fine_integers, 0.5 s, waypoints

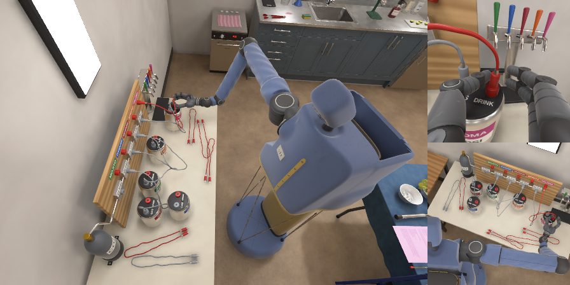R 519 -894 236, 88 -45 -16, -46 -89 3, 30, tips 0 -26 176, 15 26 178, -15 26 178. Base. Camera 657 349 1460, -21 -53 -82, -95 29 6
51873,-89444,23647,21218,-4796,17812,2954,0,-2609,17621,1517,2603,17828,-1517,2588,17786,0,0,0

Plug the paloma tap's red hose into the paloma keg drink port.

51605,-89311,23611,20639,-4996,18458,1456,0,-1753,17335,1517,2654,17851,-1517,2602,17780,-9,1,-6
